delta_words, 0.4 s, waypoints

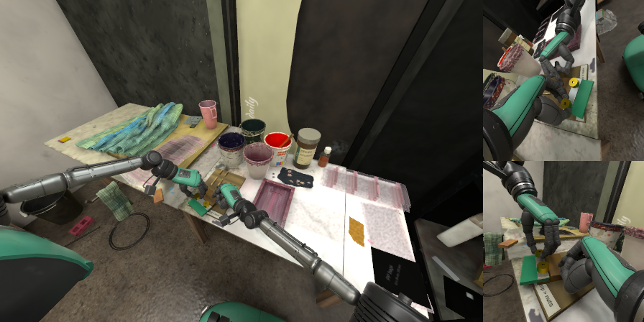R -131 562 385, -67 69 28, -18 -51 84, 0, tips 21 44 80, 17 51 125, 6 44 75, -10 40 66, -22 38 60. L -203 550 388, 1 100 1, -100 1 -10, 16, tips 16 -32 124, 24 -64 125, 6 -63 125, -10 -43 56, -22 -42 51. Base. Camera 595, -3 69 73, 100 4 0

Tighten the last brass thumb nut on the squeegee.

R right 2 down 8 near 1 tipnear 1 tipright 1t500500500i499500500m500500500r500500500l500500500 L left 2 down 2 away 4 tipaway 1 cw 50 tipleft 1 close 15t500482494i498510497m500510496r500499500l501501500 B500500500
